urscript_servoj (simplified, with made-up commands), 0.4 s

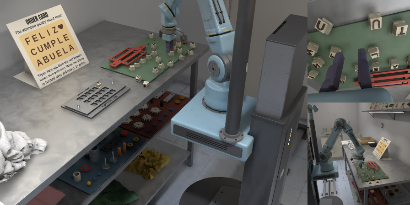R joints 25 25 -1 124 -7 37 -38, 424 -175 918, 0 2 -100, -1 100 2, 27. Torso joints 503. Base. Camera -457 1304 1739, 46 -70 -55, -84 -54 -1
servoj([0.4423, 0.4301, -0.0162, 2.1644, -0.1300, 0.6459, -0.6617])
rq_move(159)
set_torso([0.503])
set_base([0.000, 0.000, 0.0000])

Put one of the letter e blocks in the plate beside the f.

servoj([0.5928, 0.4814, -0.1334, 2.0764, -0.0525, 0.6887, -0.5813])
